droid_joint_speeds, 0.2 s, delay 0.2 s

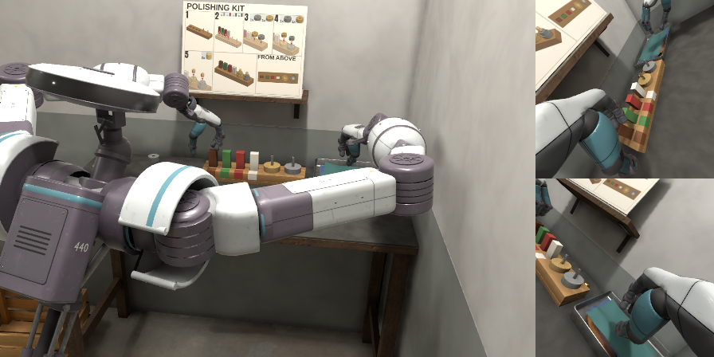R joints -46 126 77 75 125 -30 -37, 972 -331 923, 32 20 -92, 72 58 38, 25, tips 21 35 153, 30 80 155, 5 81 154. L joints 144 46 -104 107 71 -61 38, 806 129 937, 8 16 -98, -89 46 0, 70, tips 21 -12 153, 30 -102 155, 5 -103 154. Torso joints 277. Base. Camera -619 -655 1582, 84 33 -43, 37 -93 3

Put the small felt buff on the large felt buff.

[-0.04, 0.01, 0.01, -0.02, 0.02, 0.01, -0.03, 0.79, 0.000, 0.000, 0.000, 0.000, 0.000, 0.000, 0.000, 0.000, 0.000, -0.05, 0.27, -0.04, -0.05, 0.25, 0.27, -0.68, 0.41, 0.000, 0.000, 0.000, 0.000, 0.000, 0.000, 0.000, 0.000, 0.000, 0.014, 0.000, 0.000, 0.00]
